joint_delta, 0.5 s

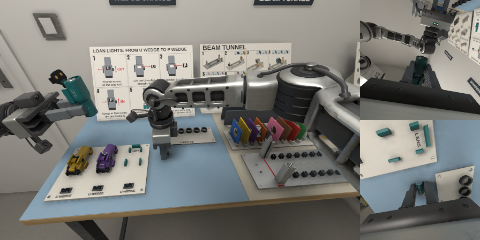R joints 93 9 -102 78 -84 79 -21, 470 6 13, -1 0 -100, 100 -3 -1, 22. L joints 42 59 -37 94 162 -68 98, 441 174 218, -1 -99 13, 100 -1 0, 28. Torso joints 368. Base. Camera 127 -9 396, 80 -9 -59, -11 -99 0

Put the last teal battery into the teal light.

R495483500484499499502478 L500500500499500499500472 B500500500
